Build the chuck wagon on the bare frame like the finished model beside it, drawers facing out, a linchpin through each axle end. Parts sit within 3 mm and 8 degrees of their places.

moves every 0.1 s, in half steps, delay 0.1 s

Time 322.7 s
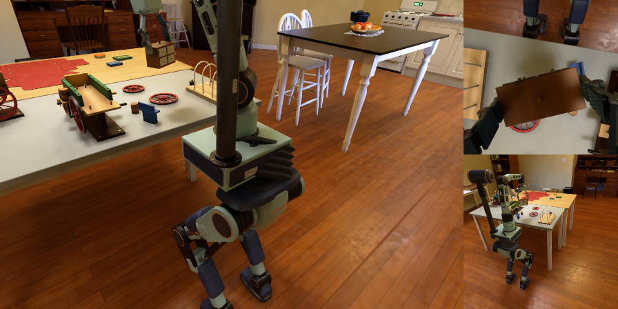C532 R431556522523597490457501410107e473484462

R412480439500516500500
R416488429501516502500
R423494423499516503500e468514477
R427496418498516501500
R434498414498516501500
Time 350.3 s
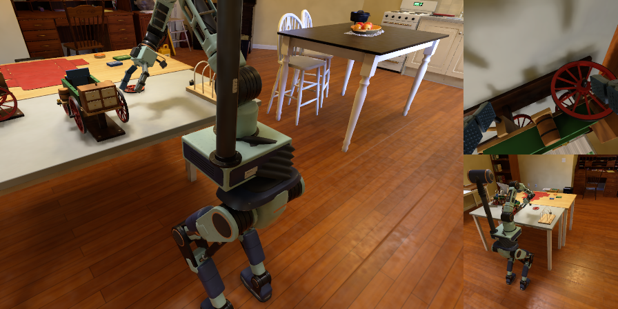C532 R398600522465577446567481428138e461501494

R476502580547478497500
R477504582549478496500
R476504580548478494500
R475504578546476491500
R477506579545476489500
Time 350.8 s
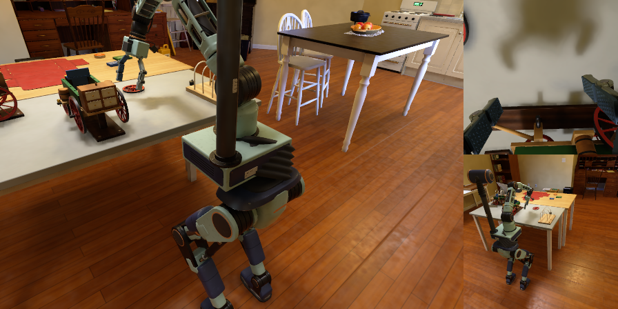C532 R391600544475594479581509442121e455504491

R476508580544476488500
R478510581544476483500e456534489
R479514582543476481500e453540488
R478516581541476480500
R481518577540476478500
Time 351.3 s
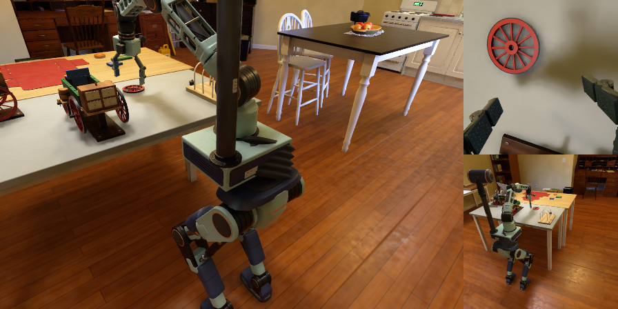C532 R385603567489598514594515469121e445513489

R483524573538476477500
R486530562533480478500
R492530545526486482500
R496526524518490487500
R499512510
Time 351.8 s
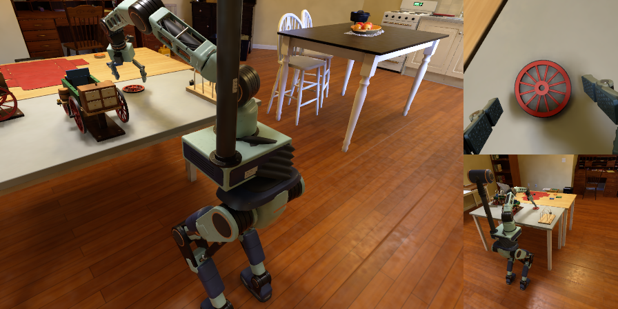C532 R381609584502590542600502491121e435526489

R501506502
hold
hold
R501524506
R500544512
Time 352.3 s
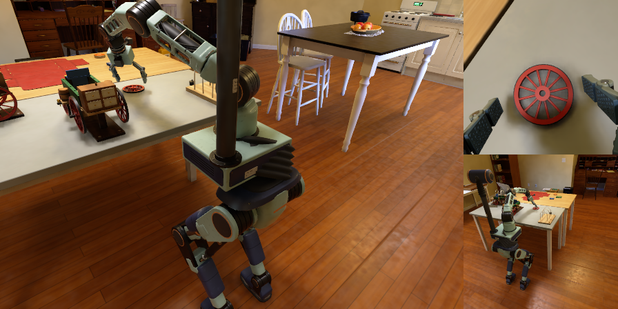C532 R381611585503589546600500493121e434528489

R500548512
R500530507
R502516503
R501506502
hold
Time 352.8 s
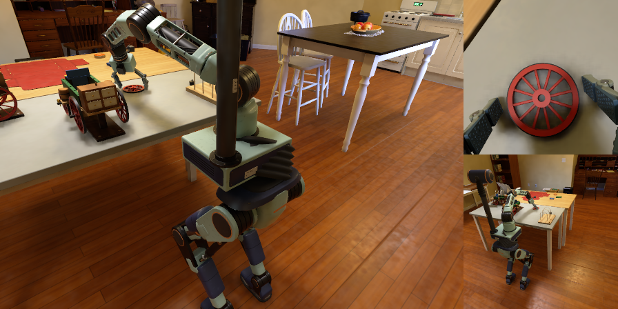C532 R381620588504589546600500493121e433533491

R500500500500500500470
hold
hold
hold
hold
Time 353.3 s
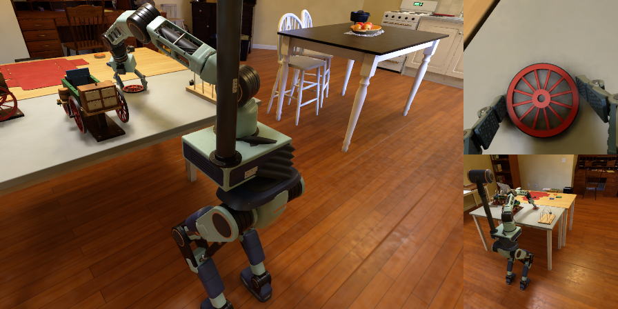C532 R381620588503589546600500493101e432533491

hold
hold
hold
R501476497499502503500
R501454490495504508500
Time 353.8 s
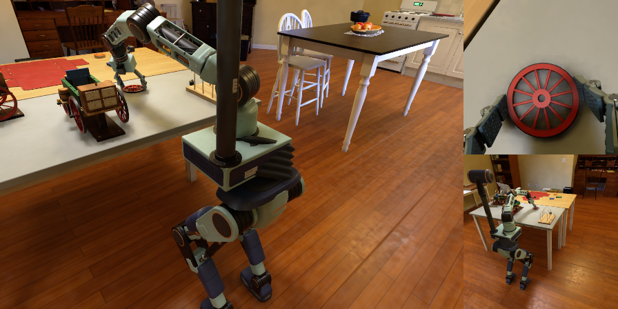C532 R381620588503589546600500493101e433533491

R503452477485506518500e527450498
R503464466475510529500
R504470456470514535500
R503478451467516534500
R502486450464516533500
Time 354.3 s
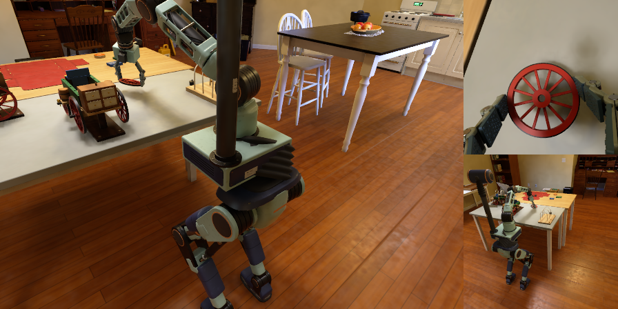C532 R381609579486595529596520481101e441519492

R503490447462516530500
R503492447461514528500
R502494445458514527500
R505496446457514526500e540488527
R505498446458514523500e534494526
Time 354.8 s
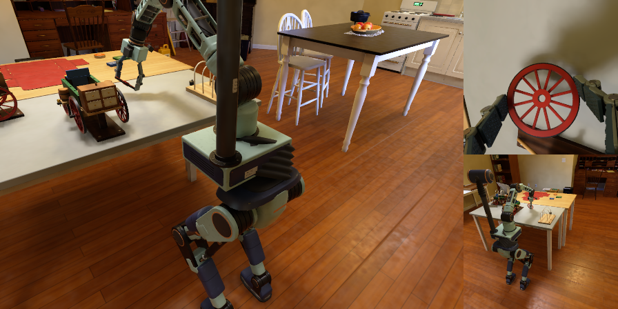C532 R382606564462592499584534457101e455509498

R504500444455512522500e534500529
R504500444455512522500
R502500445454512521500
R500500446454510516500
R498502445453508514500
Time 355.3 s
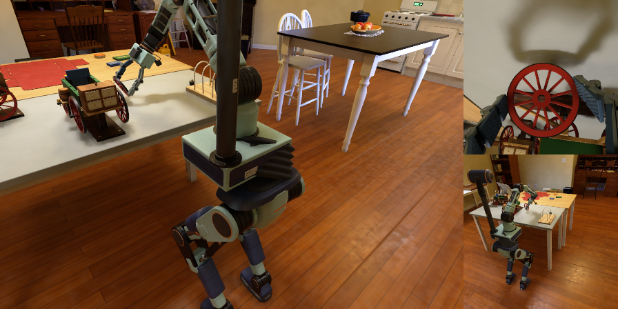C532 R383605549442576469570526434101e464508505

R495502445453506514500
R491506450454504513500
R487508459460502510500
R487508471469502507500
R490508483479502503500
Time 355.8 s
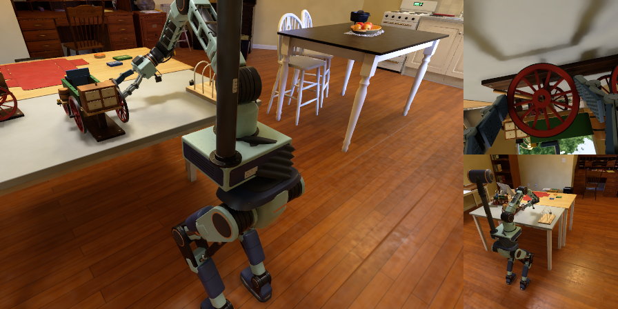C532 R381607536433551445565504424101e467517515

R493504492489500502500
hold
hold
R498500497
R493500492
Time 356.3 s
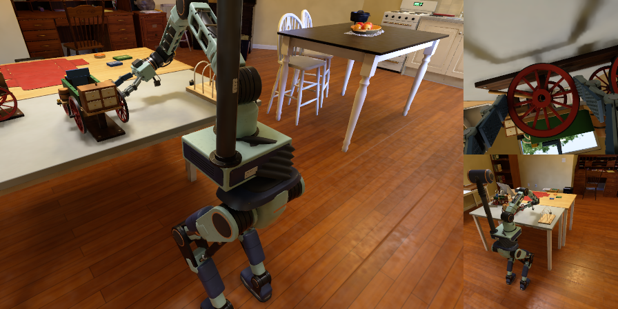C532 R379607534433546442565499424101e466521518

R485500486
R480500482
R476500479
R476500479
R478500483e487496487
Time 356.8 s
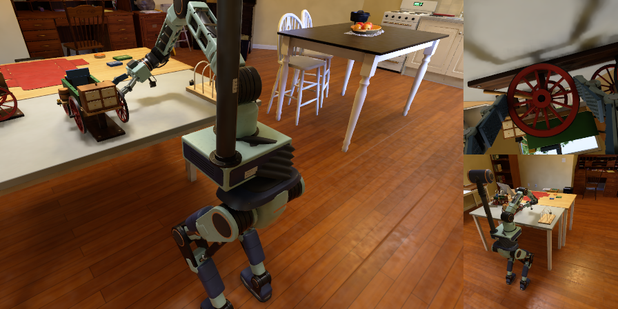C532 R375607530433546442565499424101e465520516

R482500485
R490500492
hold
R500500500501502502500
R500500500
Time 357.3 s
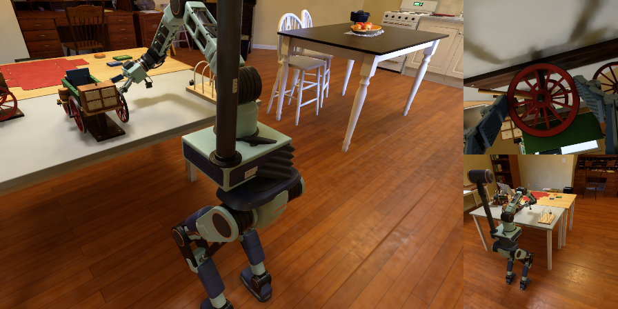C532 R372607528432546443565499424101e462520514

R500498500500500500500
hold
R500500500
R500500500500500500514
hold
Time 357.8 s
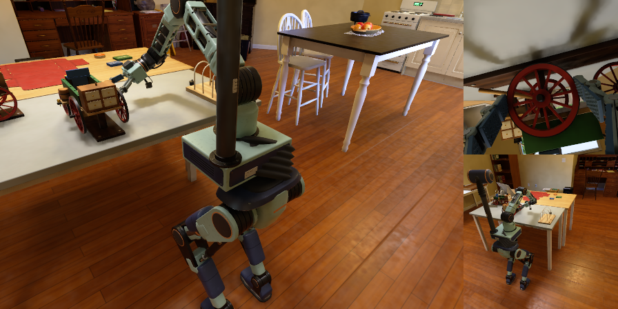C532 R371607528432546443564500423101e462519514

hold
hold
R504498502
R518492515
R535486528
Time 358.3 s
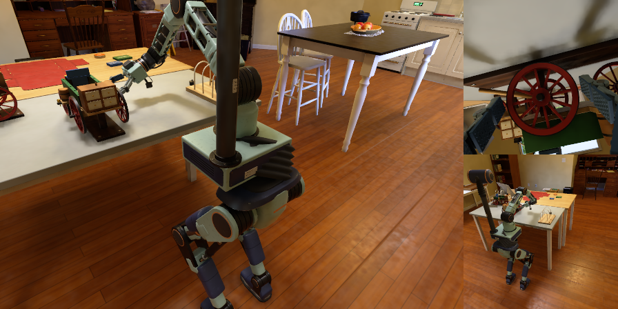C532 R372607528432546443564500424115e463519514

R549474538500502496500
R555466541498506489500
R566470551495514480500
R578478560492520467500
R586484565492524460500e513472483
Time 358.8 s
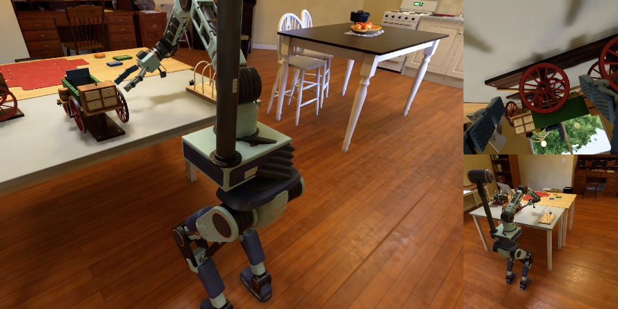C532 R388600540434553447558491419115e469514514

R586488565492528460460e509476483
R583492564493530462460
R586494565493532462460
R586494565495534461460
R587496567496536463460
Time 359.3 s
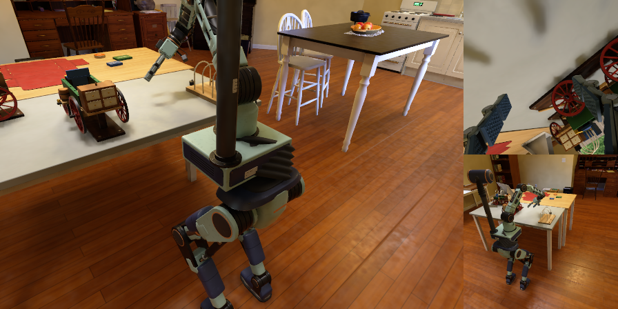C532 R411597559444573460524469408091e473508511

R586498565498536466460
R587500567498538466460
R587500567501540467469e496502500
R587502567502542468500e494504501
R584502566504542472500e498506504
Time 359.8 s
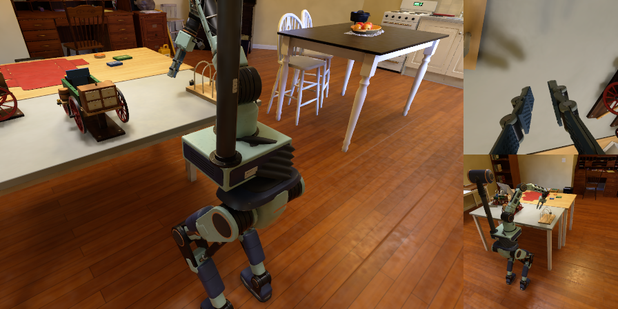C532 R433597576458587475484466407026e475507511

R588504569504544472500
R584504566506542475500
R584506566509544476500
R584508566510544478500
R585510568511546479500
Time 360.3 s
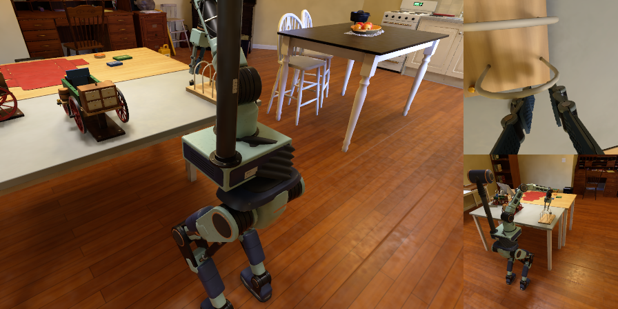C532 R459598596476597496437481425024e475509513

R578516563512544481500
R566520556511538484500e488524514
R547524539509528488500
R526524524508518493500
R511514510505508497500
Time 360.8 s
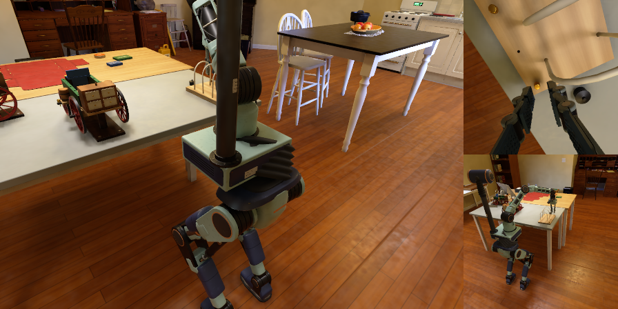C532 R476603611492599510414498450024e474515518

hold
hold
hold
R498522501
R497544502
R497546502
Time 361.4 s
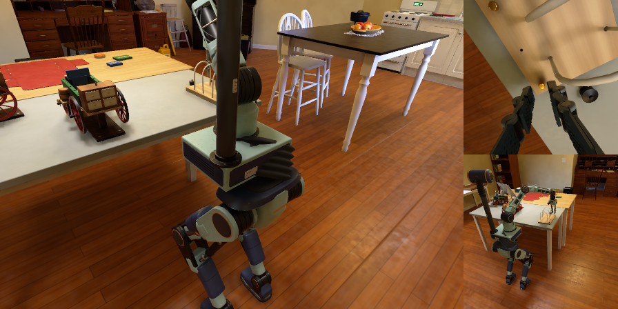C532 R477606611493599512413499451024e473516518

R499532503
R500516500
R500506500
hold
R500500500500502500476
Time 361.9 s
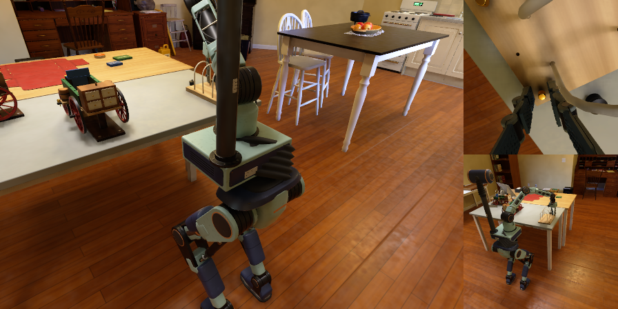C532 R477614612493599512413499451024e473519520

hold
hold
hold
hold
hold
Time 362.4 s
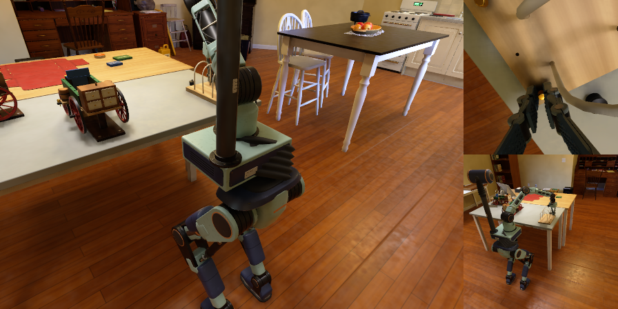C532 R477614612493599512412499452011e473519520

hold
hold
R500476500
R497452499
R487436489500496500500
R470436478499490498500
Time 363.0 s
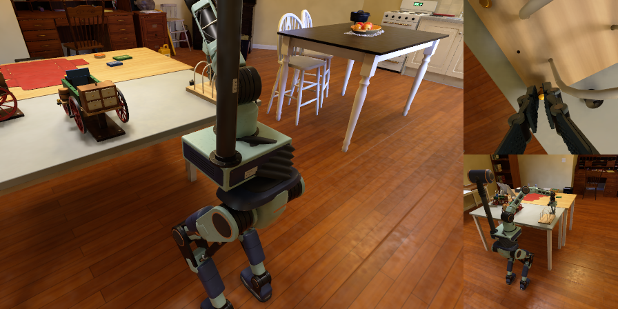C532 R476608612493599512412499452010e473517519

R450440463499480498500e479468461
R434452449498470497500
R423464439498464497500
R421472438498460497500
R419478439496460498500
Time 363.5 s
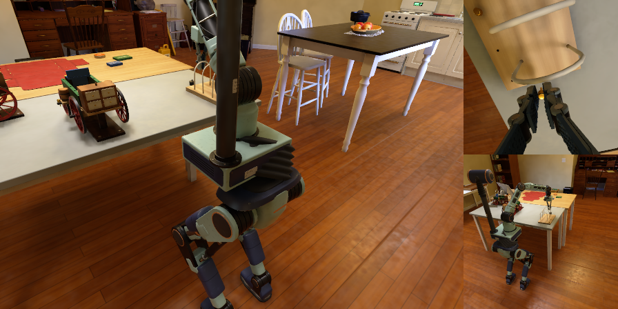C532 R462594600492599510425501434010e468507507

R415484437496460498500
R416486434497458499500
R416488434497458499500e481484460
R418492437497460499500
R412494436497458499500
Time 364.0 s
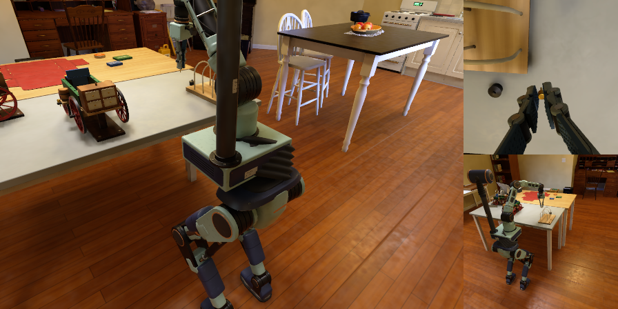C532 R440589582491600505456501410010e464500495

R417494436497460499500
R416496434498460501500
R413496433498460501500
R416496434498458501500
R417500436497458502500e478504478
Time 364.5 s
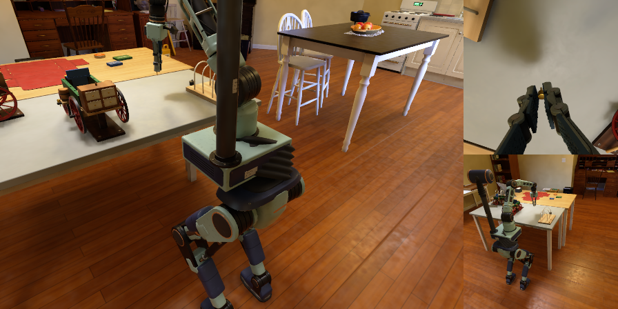C532 R416588564491600500493499400010e460498487

R416500434498460504500
R416502434499460503500
R418502433499458503500
R419506435499460503500
R420510436498460504500
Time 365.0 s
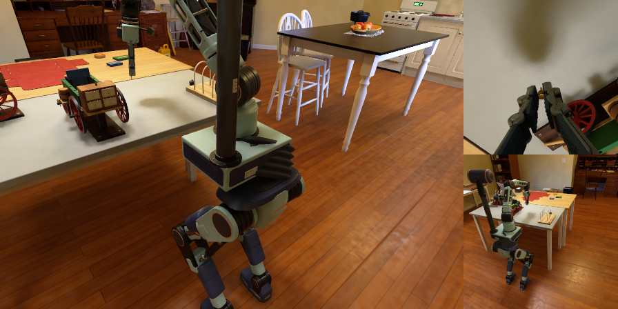C532 R396588547490599495529498404010e454500482

R424514440499462505500
R435520450500468504500
R455524464499476503500
R477524481499484503500
R491514493
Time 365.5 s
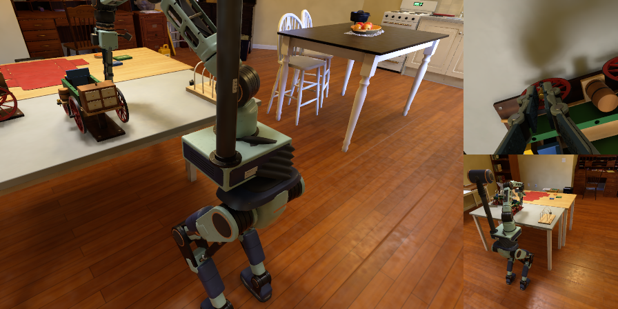C532 R376592531490599491560499420010e448505481

hold
hold
R500504500499498498500
R500510500
R498518501
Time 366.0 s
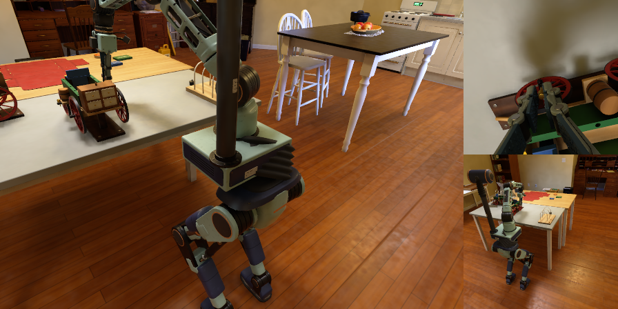C532 R374595530490599490564499424010e447505481

R500524500e491508496
R500526500
R500522500
R500512500
hold
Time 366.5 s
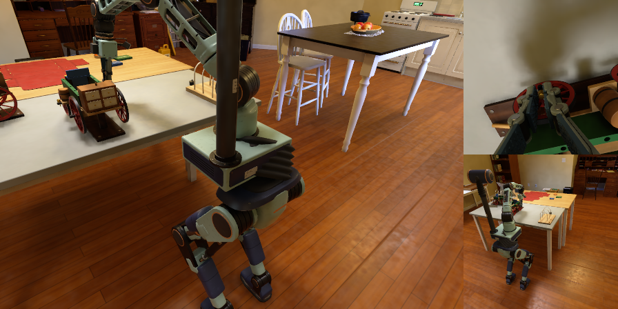C532 R374600530490599490565498424010e445507481

hold
R500502500500500500510
hold
hold
hold
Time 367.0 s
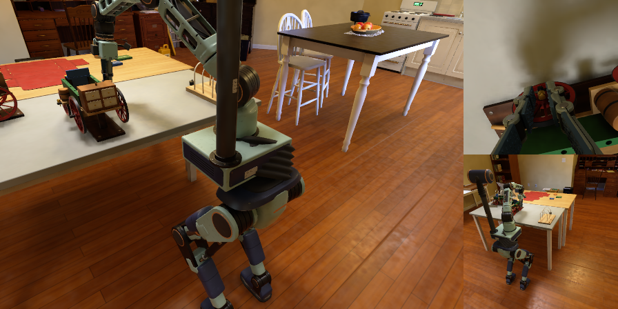C532 R374601530490599490565498424020e445507481

R501492502
R501478502
R510460505500502500500
R526444512499506498500
R549442524498516497500
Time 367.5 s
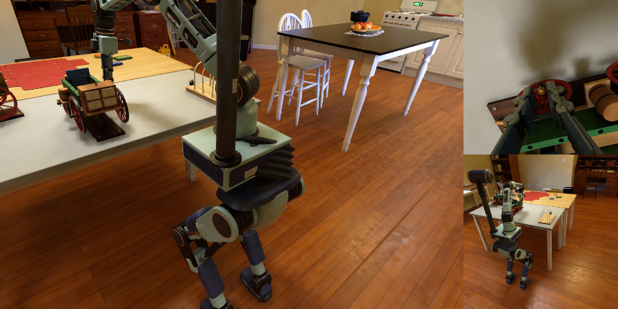C532 R376595531490599490564499423020e447506481

R572450534500528496500
R589462542499536494500
R595470546498540492500
R599478548498542492540e529478499
R598484546498542492540
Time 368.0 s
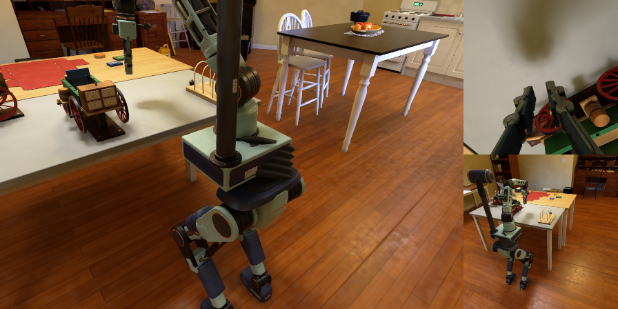C532 R395584540492599491541495409020e457497481

R598488546499542491540
R600490550499544491540
R598492546500542493540
R598494546500542493540
R601494547500542493540
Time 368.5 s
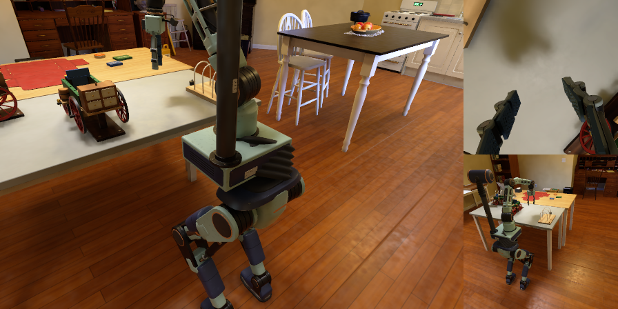C532 R424580555496600493497493400077e465493482

R602496549500542493538e512500516
R600498550500542493500
R595500546500542493500
R596500547501542495500
R596502547503542493500
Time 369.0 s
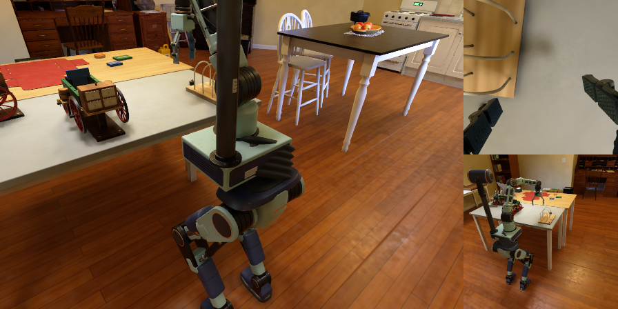C532 R451579568499600494458495410122e469493487

R596504547503542493500
R590506544501538495500e505516532
R574510535502532496500e501516529
R548514525502522496500
R527512514502512496500
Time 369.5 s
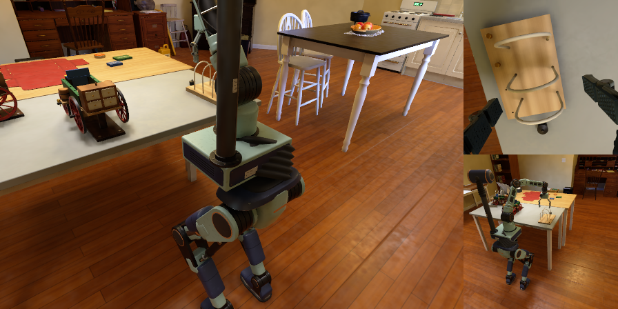C532 R475581580502600496429498430122e472496495

hold
hold
R499500498500500500500
R500500500
R500512500
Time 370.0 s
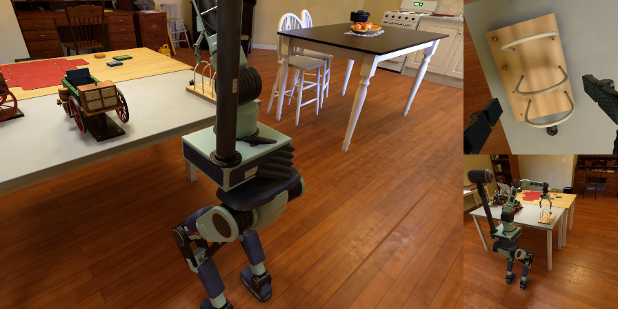C532 R477582581503600496426500432122e472497497

R500536500
R500558500
R501566497
R501566497
R500564500
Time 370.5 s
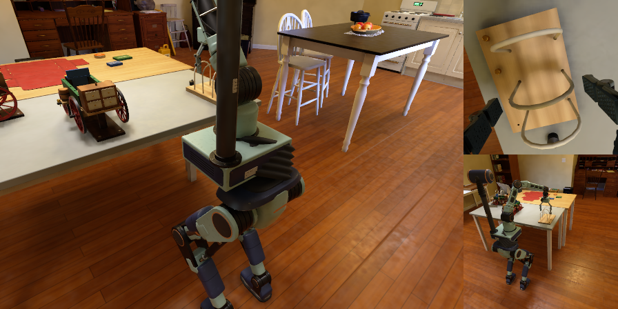C532 R477595580503600496426499432122e471499499

R500554500
R502532499
R499518498
hold
hold
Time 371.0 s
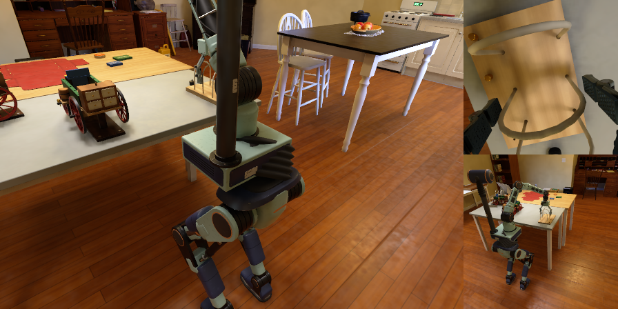C532 R477605580503600496426499432122e469502502

R500498500500500500470
hold
hold
hold
hold
